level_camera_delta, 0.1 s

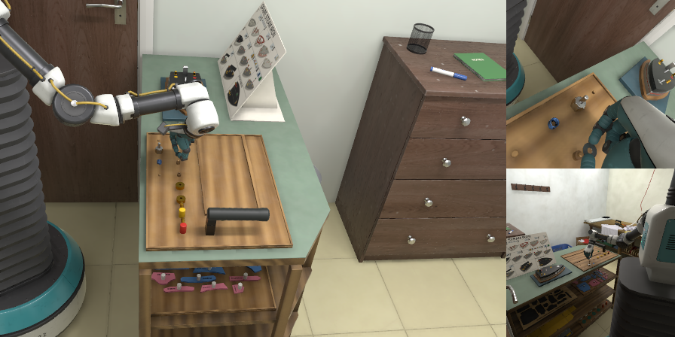R -94 942 1236, 0 100 0, -48 0 88, 5, tips 17 31 107, 18 59 108, 7 43 69, -10 41 61, -22 40 55. Base. Camera 979, 8 61 79, 99 -13 0

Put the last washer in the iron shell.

R500463500500500500498t500501499i500498499m500500501r500500500l500500500 B500500500
